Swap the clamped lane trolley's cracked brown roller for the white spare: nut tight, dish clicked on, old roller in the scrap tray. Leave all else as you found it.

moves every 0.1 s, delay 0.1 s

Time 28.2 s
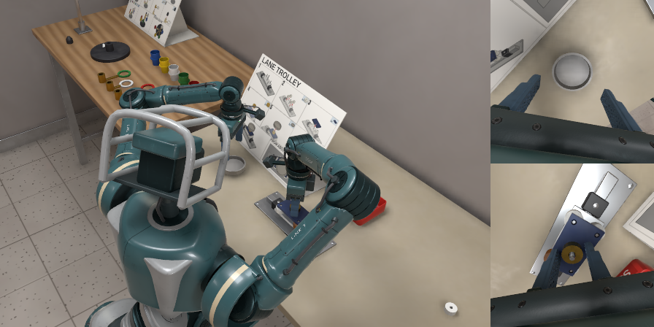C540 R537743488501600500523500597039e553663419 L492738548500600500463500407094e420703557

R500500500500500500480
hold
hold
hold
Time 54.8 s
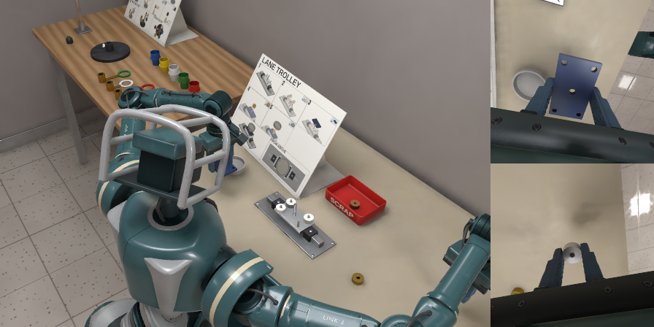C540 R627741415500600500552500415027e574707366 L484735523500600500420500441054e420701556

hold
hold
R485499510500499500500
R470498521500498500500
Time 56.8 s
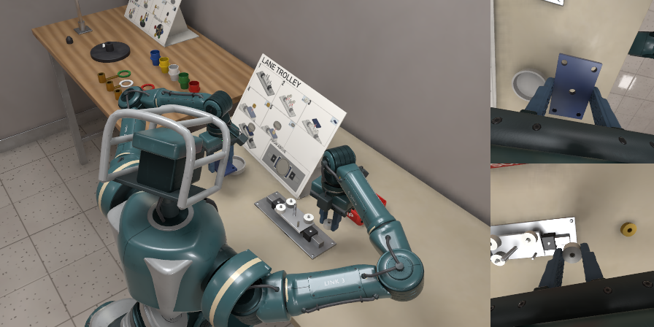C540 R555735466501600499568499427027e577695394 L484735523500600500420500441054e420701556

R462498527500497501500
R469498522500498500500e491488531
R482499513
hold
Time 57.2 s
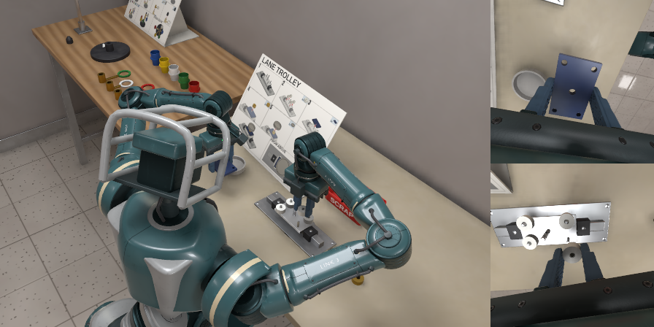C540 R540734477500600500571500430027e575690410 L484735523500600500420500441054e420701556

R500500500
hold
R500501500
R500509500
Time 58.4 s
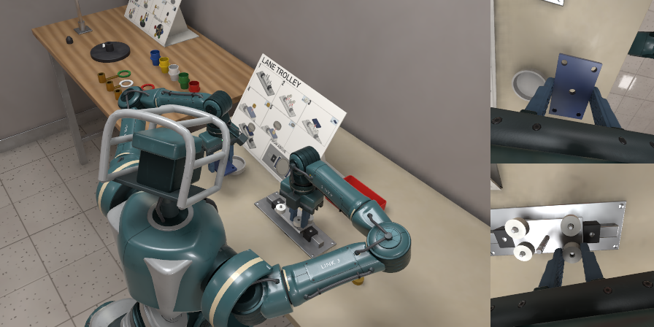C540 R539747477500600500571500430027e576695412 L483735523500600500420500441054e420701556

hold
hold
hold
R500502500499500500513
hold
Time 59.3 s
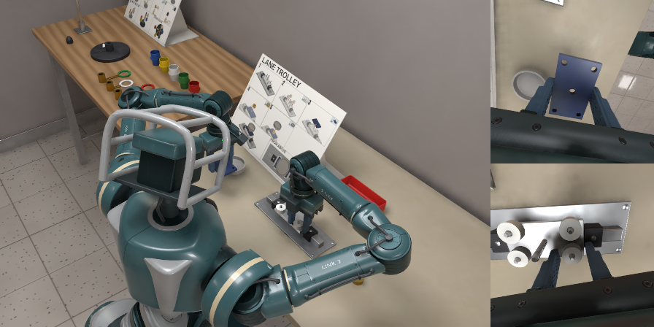C540 R539750477500600500571500430040e576697412 L484735523500600500420500441054e420701556

R502464498501499500500e495482495 L536501476
R505461495e495481492 L543501472
R513472487500495500504 L545501470
R523490474499489500500 L546501469
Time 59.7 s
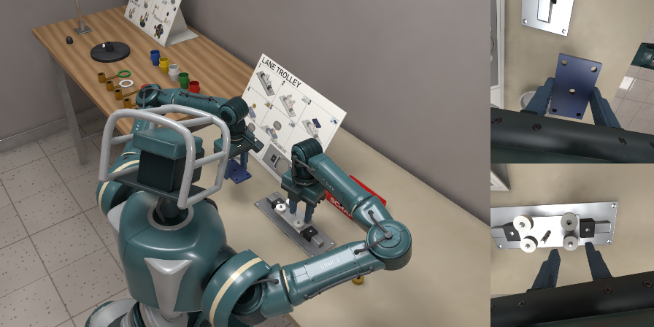C540 R540737476500600501572500430040e575691410 L496735515500600500420499441054e436698555

R532506465500486501500 L546502469e550490480
R535512462500485501500 L547501469
R534513462500485500500 L546501470
R534512462500485500500e499517452 L546501470
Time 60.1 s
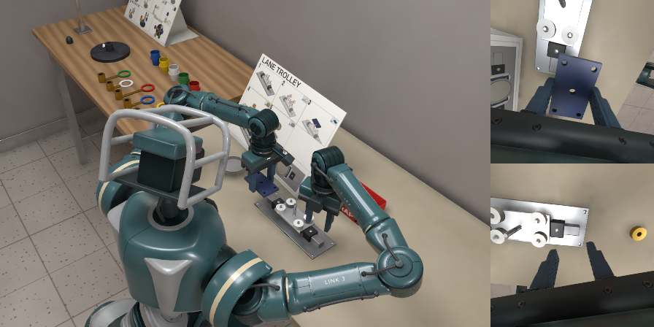C540 R552737463499600500583501445044e578696394 L516736502499600500420499441054e458694547

R534513461500485500500e495516453 L543501472
R535513462500484500500 L538501475
R532512465500486500500 L526501483
R528510470500488500500 L512500492
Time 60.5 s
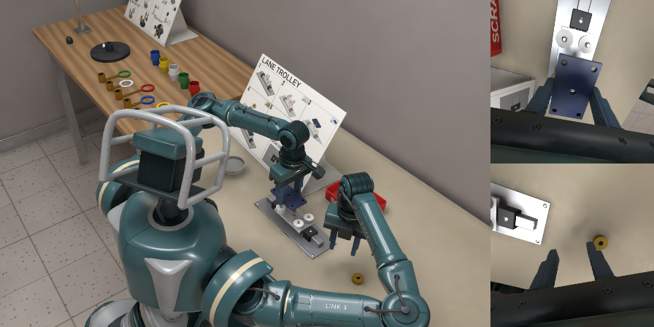C540 R565742449499600501592501461044e576704375 L532736491499600500420499440054e475693535

R519507479500491499500
R508503491
R502500498
hold
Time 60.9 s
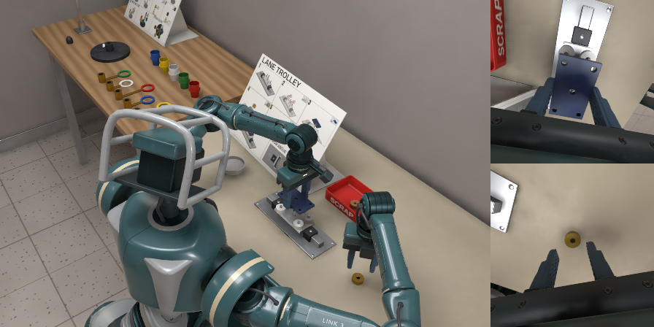C540 R575745438500600501597500476044e573709365 L537736488500600500420500441054e478694532

hold
R500513500 L500503500
R500527500 L500506500501500500500
R500532500 L500509500
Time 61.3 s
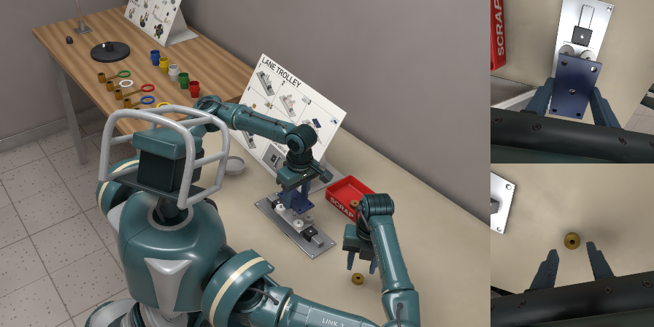C540 R575749438500600500597500476044e573709365 L537737488500600500420500441054e478694532

R500528500499500500474 L500510500
R500516500 L500513501
R500506500 L500517500
L500518500e500505502
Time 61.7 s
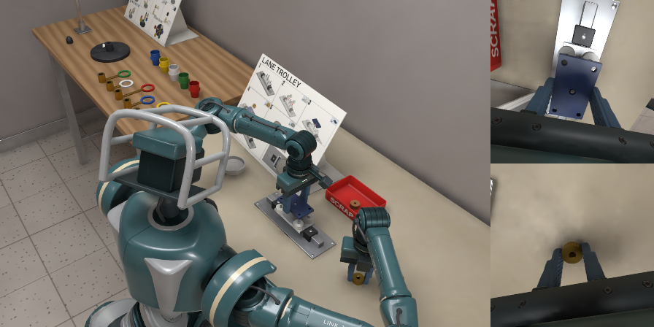C540 R575758438500600499597500476030e573713364 L537741488500600501420500440054e478696533

L500516500
L500509500
hold
L500501500
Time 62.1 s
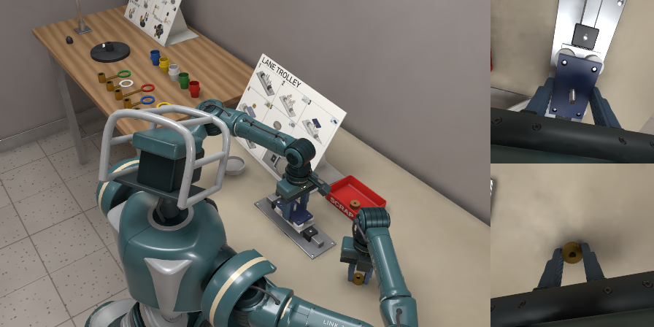C540 R575758438500600499597500476029e573713364 L537747488500600500420500440054e478698534

R500499500
R500489500
R500477500e500491502
R500468501e501489503
R500466500e501489505
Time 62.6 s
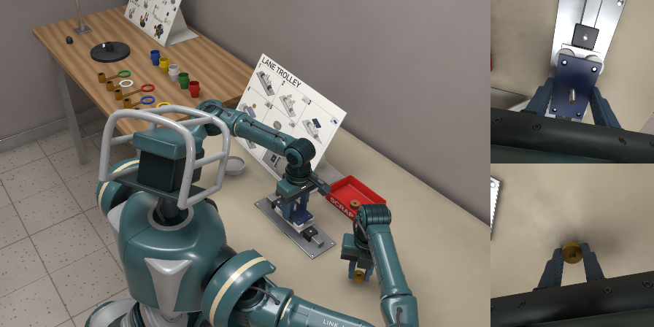C540 R575755438500600499597500476029e573711364 L537747488500600500420500441054e478698534

R500470500e501490505
R500476500
R501487500
R500495500
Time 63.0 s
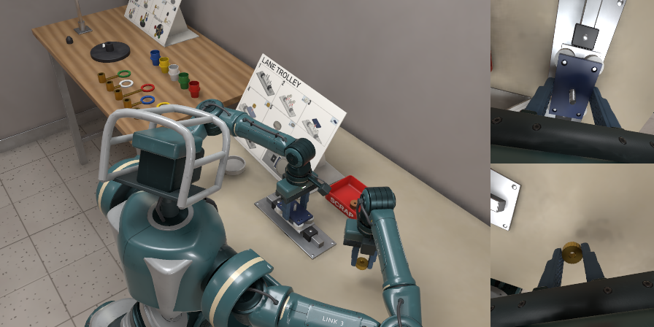C540 R575741438500600500597500476029e574707366 L537747488500600500420500440054e478698534

R500500500
hold
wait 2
L500501500500500501512
hold
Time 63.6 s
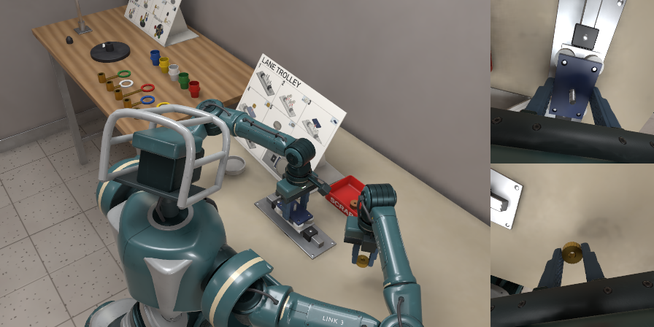C540 R575740438500600500597500476029e574707366 L537747488500600500420500440054e478698534

hold
hold
L500491500
L500477500
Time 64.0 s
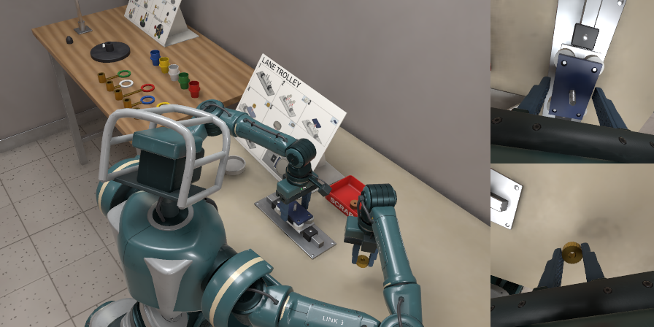C540 R575740438500600500597500476029e574707366 L537748488499600500420500440066e478698534

R494499507500498500500 L498466502500499500500
R484497521500494500500 L495464507500498500500
R475496534500491500500 L487474518500494500534
R470496540500489500500e509485541 L478491531500490500500
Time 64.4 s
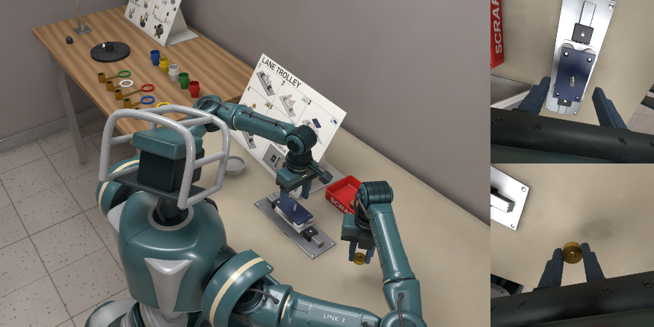C540 R572740442500600500598500480029e575705370 L536736489499600500420500439066e477693533

R468495542500487500500 L471503539500487500500e463501529
R468495543500487500500 L469508542500486500500
R467495543501487501500 L470507541501486500500
R467496543501488500500 L470508541500486500500
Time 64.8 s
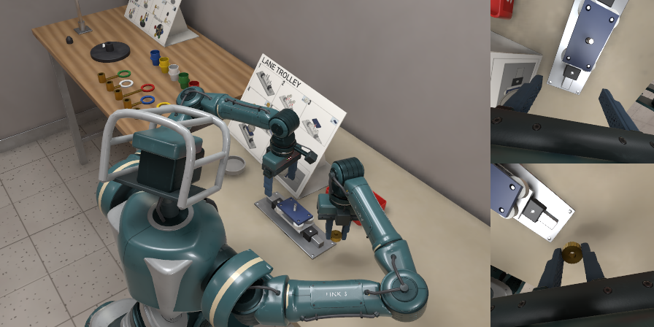C540 R559738459500600499600500498029e578699389 L525735504500600500432500427092e463693543

R468496542501488500500e494489550 L470508541500487500500
R468495543500488500500e490488550 L469508541500487500500
R470495540500488500500e488490546 L469508541500486501500
R474496534501490500500 L470508541500486501500
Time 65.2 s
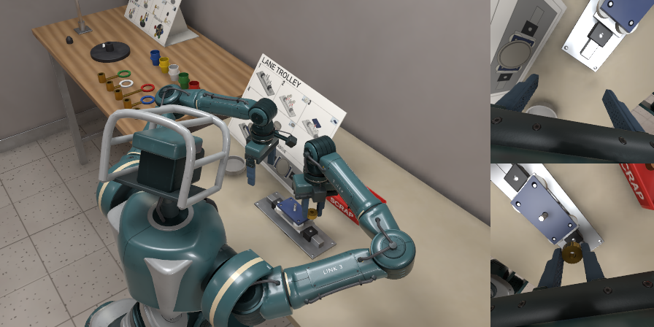C540 R545736477500600499599500516029e576695411 L512738521500600500448500415100e446697552

R482498524501493500500 L470508541501486501500e459507508
R492499511 L469508541501487500500e459507505
L471507538500488500500
R500500500 L476506533500489500500
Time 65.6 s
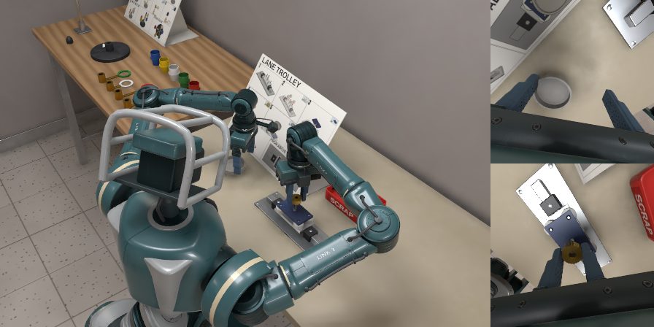C540 R537735488500600500597500526029e572693423 L499742538500600500466500406100e428701556

R500500500 L484504522500492500500
L492502510
hold
hold
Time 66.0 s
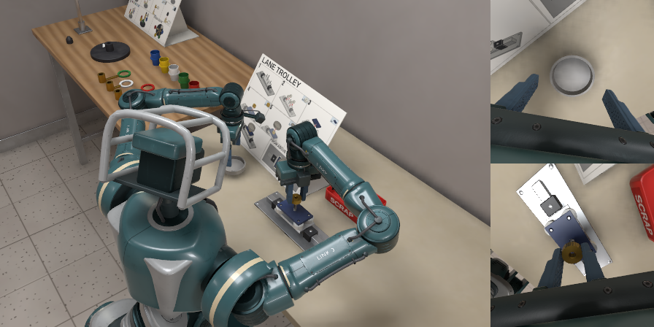C540 R537735488500600500597500526029e572693423 L492743548500600500477500403100e419704557

hold
hold
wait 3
R500503500
R500506500
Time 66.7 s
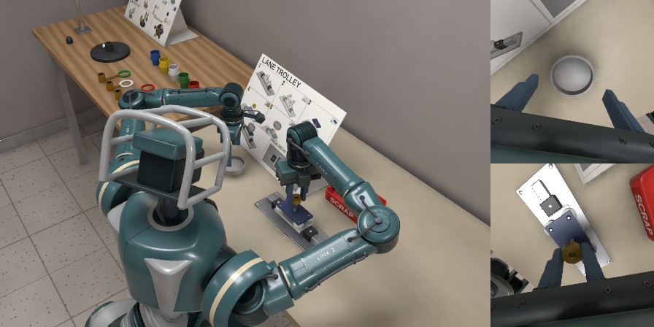C540 R537735488500600500597500526029e572693423 L492743548500600500477500403100e419704557

R500509500
R500510500
R500515499
R500518500
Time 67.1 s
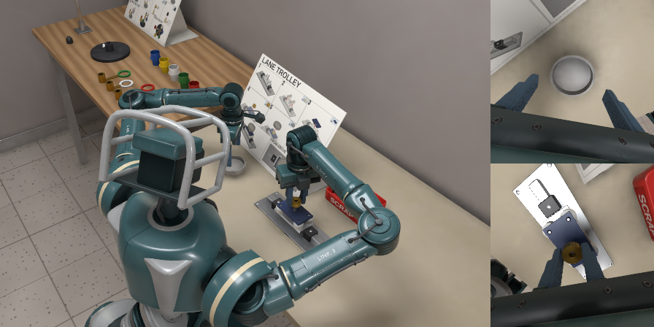C540 R538738488500600500597500526029e573695423 L492743548500600500477500403100e419704557

R500514500 L501500500
hold
hold
hold
R501502500500522500500
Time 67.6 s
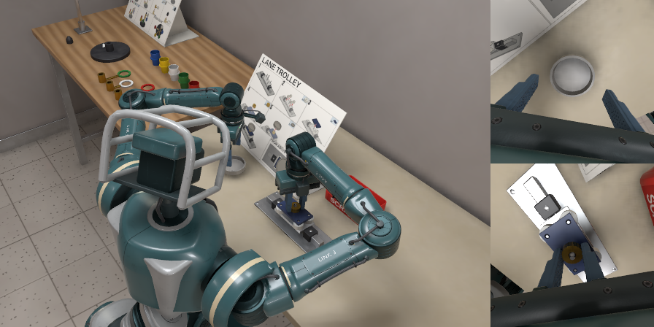C540 R537743488500600500597500526029e573697423 L492743548500600500477500403100e419704557

R501502500500545500500e499491496
R501502500500556500500 L500500500
R501502500500558500500
R501502500499558500500
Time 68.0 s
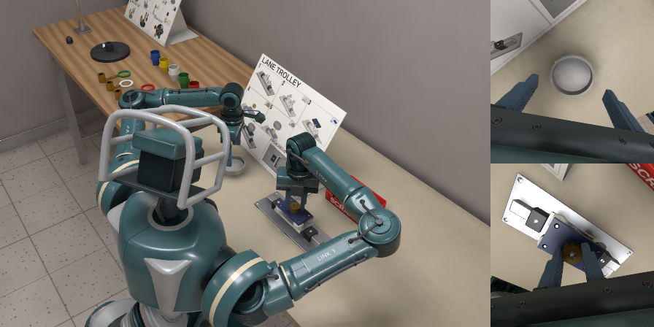C540 R537743488500600500597500475029e573695422 L492743548500600500477500403100e419703557

R501502500499557499500e497489498
R501502500500557499500
R501502500500557499500
R501502500499558499500e495488498
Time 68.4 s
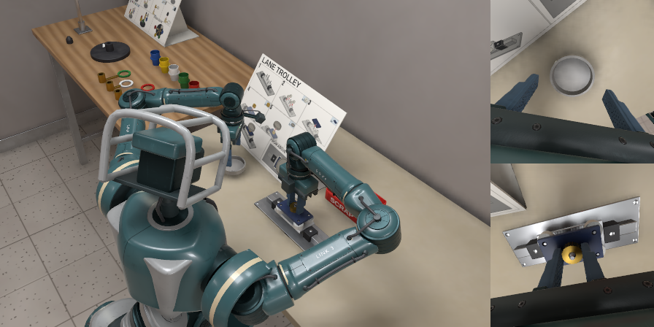C540 R537743488500600500548500412029e572691421 L492743548500600500477500403100e419703557

R501502500499558499500
R501502500499558499500
R501502500499558499500e494486498
R501502500499557499500
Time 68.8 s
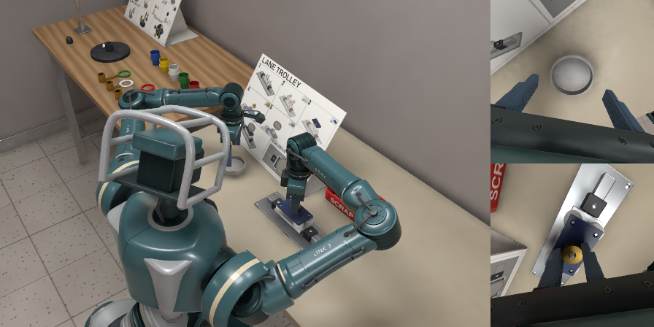C540 R537743488499600500468500405029e570686420 L492743548500600500477500403100e419704557

R501502500499557499500
R501502500499557499500
R501502500499557499500e492485499
R501502500500558499500
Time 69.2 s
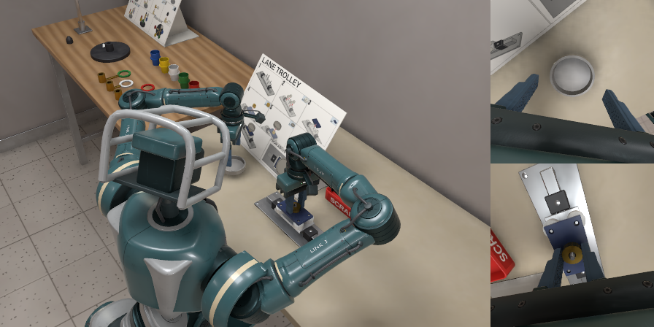C540 R537743488500600500409500458029e568681419 L492743548500600500477500403100e419704557

R501502500500558499500
R501502500499557499500e489484500
R501502500499557499500
R502502500499558499500
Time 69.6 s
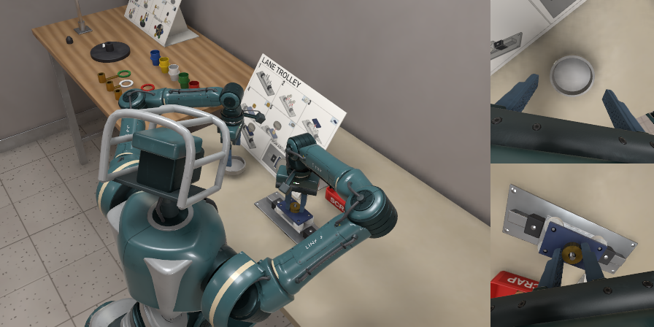C540 R537743488499600500404499529029e564674419 L492743548500600500477500403100e419703557

R502502500499558499500
R502502500499558499500e484482501
R502501500499557499500
R502501500499558499500
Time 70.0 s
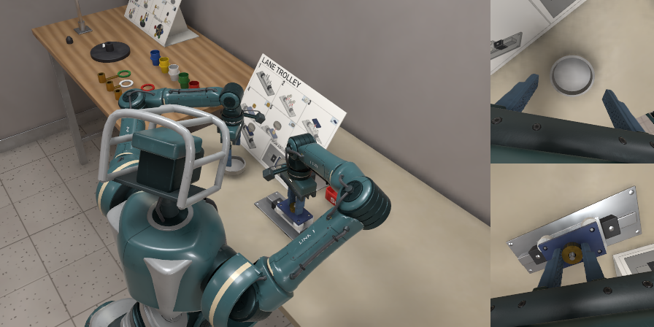C540 R537743488499600500466499594029e559668418 L492743548500600500477500403100e419703557

R502501500499558499500
R502501500499557499500
R502501500499554499510
R502501500498535499500
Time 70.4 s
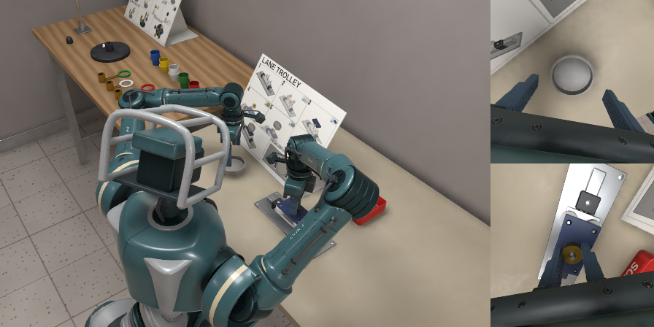C540 R537743488499600501536499593029e551661419 L492743548500600500477500403100e419703557

R502501500499514499500
hold
R500500499500496500500
R500500500499477500500
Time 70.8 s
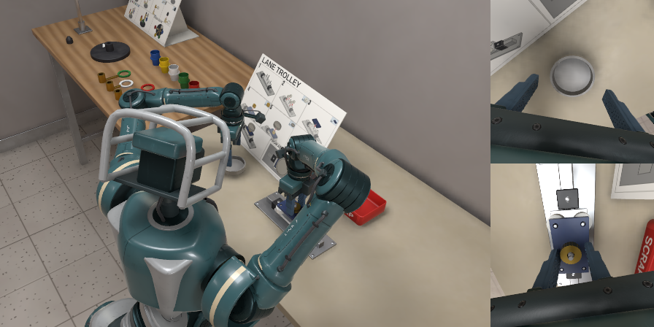C540 R538743488500600501570500571039e548658419 L492743548500600500477500403100e419703557

R500500500500456500500
R500500500500444501500e518515498
R500500500500442501500
R499500500500442500500
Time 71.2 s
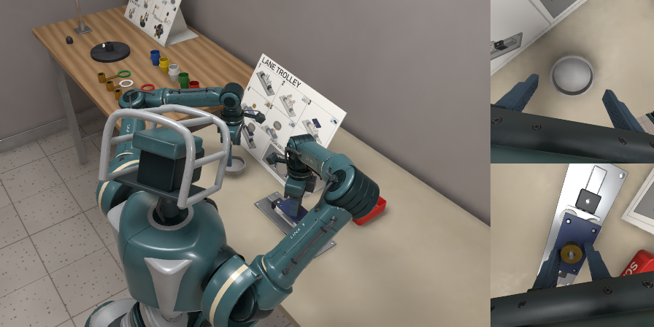C540 R538743488500600500525500597039e553663419 L492743548500600500477500403100e419703557

R500500500501442500500
R500501500500442501500
R500501500500443501500e512515501
R500500500500442501500
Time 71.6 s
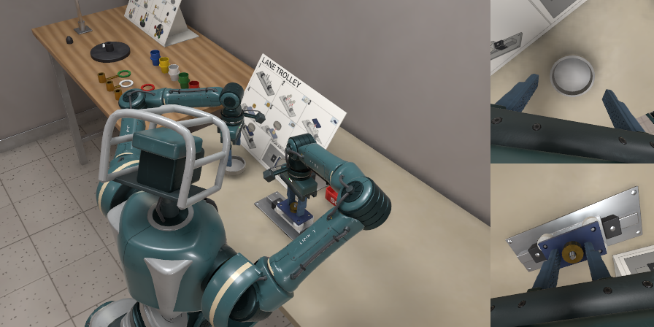C540 R538743488500600500445500583039e561670419 L492743548500600500477500403100e419703557

R499499500501442500500
R500500500501443501500
R500501500500442501500e509514501
R500501500500442500500
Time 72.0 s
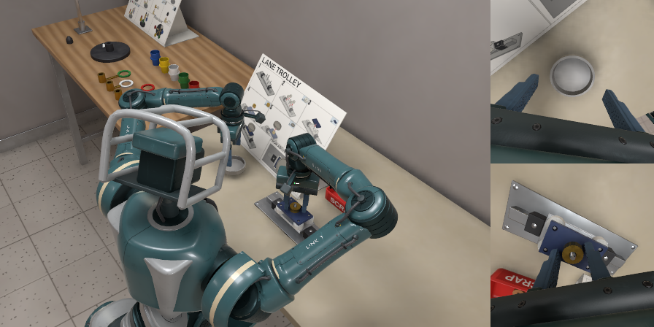C540 R537743488500600500403500525039e565677419 L492743548500600500477500403100e419704557

R500500500500442500500
R500500500500443501500e507513502
R500500500500442501500
R499500500500442501500
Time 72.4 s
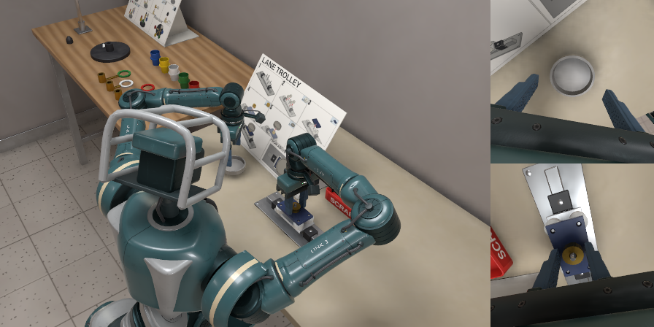C540 R538744488500600500423500437039e568682420 L492743548500600500477500403100e419703557

R500500500500442500500e505512502
R500500500500442500500
R500500500500443501500
R500500500500443501500e504511502
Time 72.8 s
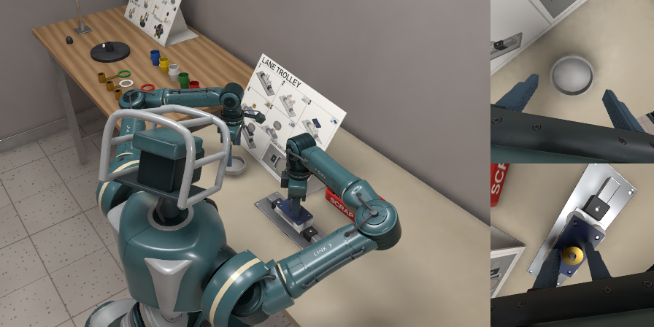C540 R538743488500600500496500400039e571688421 L492743548500600500477500403100e419704557

R500500500500446501500
R499500500500465500500
hold
R500500500500498500500
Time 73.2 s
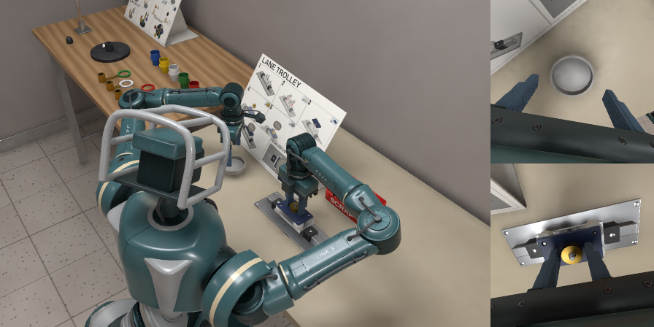C540 R537743488500600500562500421039e572692422 L492743548500600500477500403100e419704557

R500500500500500500480
hold
hold
hold
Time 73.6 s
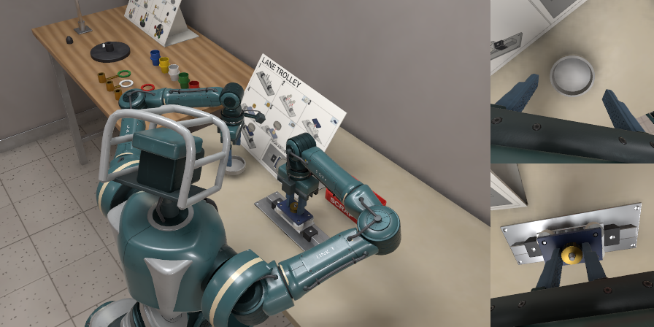C540 R537744488500600500563500423030e572692422 L492743548500600500477500403100e419704557

R500500500500504500500
R501500500500524500500
R501500500500545500500e497489497
R501500500500556499500
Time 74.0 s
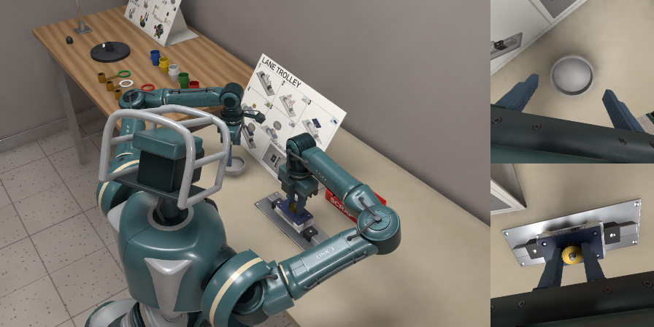C540 R537744488500600500552500415029e572692421 L492743548500600500477500403100e419704557

R501500500500558499500
R501500500500558499500
R501500500500558499500e494486498
R501500500499558499500
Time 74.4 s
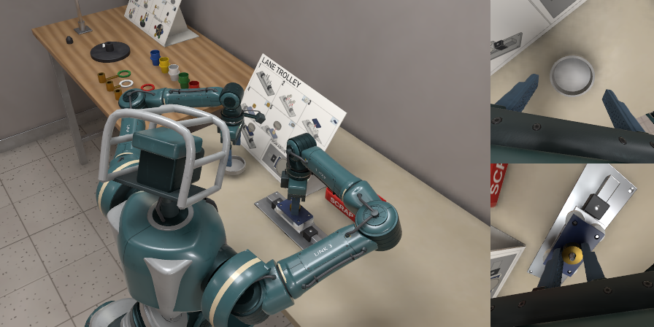C540 R537744488499600500484500401029e571687420 L492743548500600500477500403100e419703557

R501500500499558499500
R501500500499558499500e492485498
R501500500499558499500
R501500500499558499500
